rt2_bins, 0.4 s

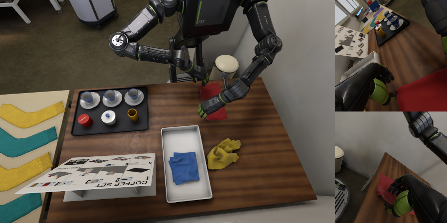R 327 -82 73, 4 14 -99, 25 96 15, 30, tips 14 24 124, 21 69 125, 4 69 125, -13 70 122, -28 72 109. L 526 -96 71, -1 11 -99, -1 99 11, 29, tips 14 -25 124, 21 -69 125, 4 -69 125, -13 -70 122, -28 -72 110. Base. Camera 850 -374 802, -44 9 -90, 18 98 1

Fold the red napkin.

0 129 128 128 126 128 120 170 128 127 128 128 129 128 128 129 128 128 129 128 128 128 128 126 133 129 126 128 137 172 129 129 128 128 127 128 128 127 128 128 127 128 128 128 128 128 128 128
